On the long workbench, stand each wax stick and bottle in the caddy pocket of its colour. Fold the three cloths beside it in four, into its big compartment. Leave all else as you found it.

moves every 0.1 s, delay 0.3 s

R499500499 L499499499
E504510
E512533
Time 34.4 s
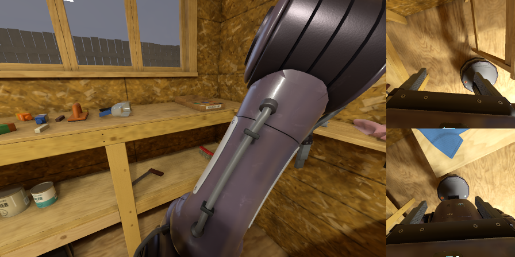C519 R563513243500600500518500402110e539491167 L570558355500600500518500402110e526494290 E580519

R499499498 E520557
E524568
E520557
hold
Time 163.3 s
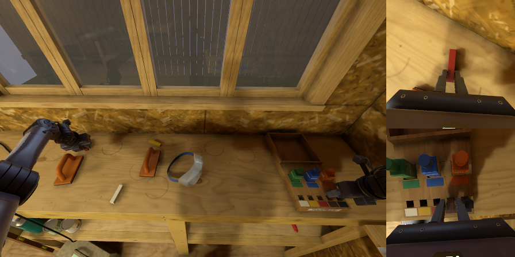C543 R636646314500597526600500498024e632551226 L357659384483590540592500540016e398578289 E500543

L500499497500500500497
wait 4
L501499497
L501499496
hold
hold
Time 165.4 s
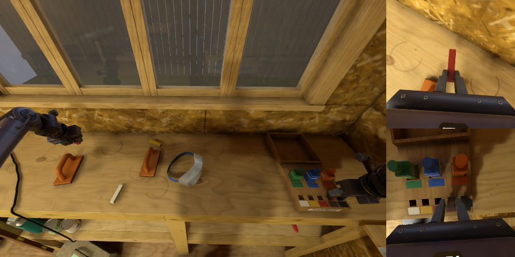C543 R636643314500597526600500498024e632551225 L357639379484588545592497539015e386575276 E500543

R498488500500500501500 L537485490507509498500
R496487501 L545491492507512498500
R494487501501499502500 L549494492507513498500
R492487502501499503500 L551496493507513498500
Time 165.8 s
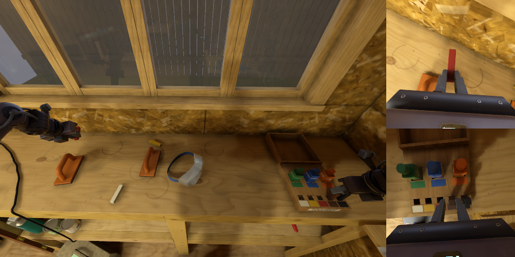C543 R635638314500597526600500498024e632551225 L367626374490584554595492531015e378572264 E500543

R489486504501499503500 L552496492507514498500
R484486506501499504500 L551496492508514498500
R481487507501499505500 L551496492508514498500
R477486508501498506500 L551496492507514498500
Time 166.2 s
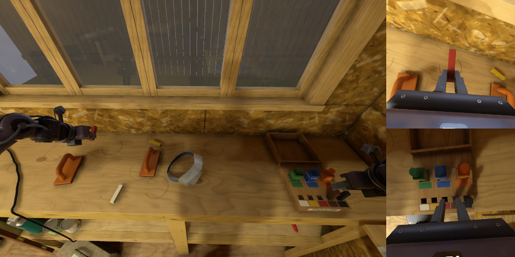C543 R632632315497596527600504499024e631551224 L389624371503577563599487511015e374570254 E500543

R473486509501498507500 L551496492507514498500
R471486511502497508500 L551497492507514498500
R469486512502497509500 L551497492507513498500e501504502
R466486512502497509500 L552496491508513498500e503508504
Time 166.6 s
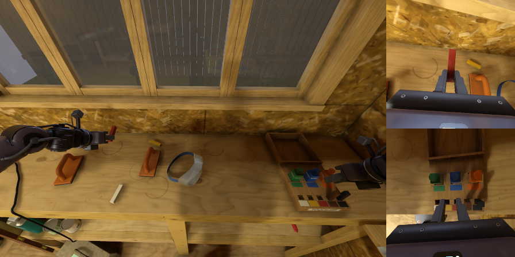C543 R623627319488595528599512501024e632552226 L412623368520570569598485488015e372569249 E500543

R465485512502497509503 L551495491508514498500e504512505
R466485512502497510500 L551497490507514498500e506514508
R466486512502497510500 L551496491507513498500
R468487512502498509500 L551496491507513498500
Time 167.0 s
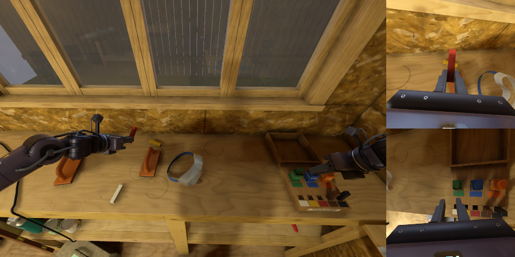C543 R609621325474592530597525506024e632552229 L435621365536561571593485466015e373571250 E500543

R470487511502498508500 L551496490507514498500
R472487510502497508500 L551495490508514498500
R473487509502497508500 L550496489508513498500
R475488508502498507500 L550496489507513498500
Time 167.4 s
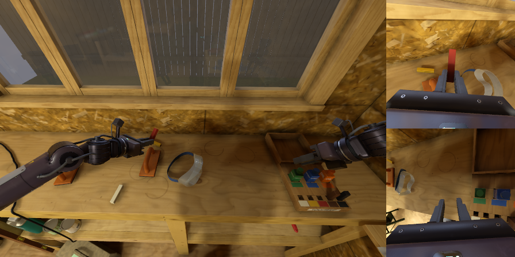C543 R594615331461586531592538511027e632553234 L458620361552553567583487446015e376578253 E500543

R476489508501498506503 L551495489507514498500
R477490507501498506500 L551496489507514498500
R479491507502498506500 L550497490507513498500e520516521
R481491506502499505500 L550496489507513498500
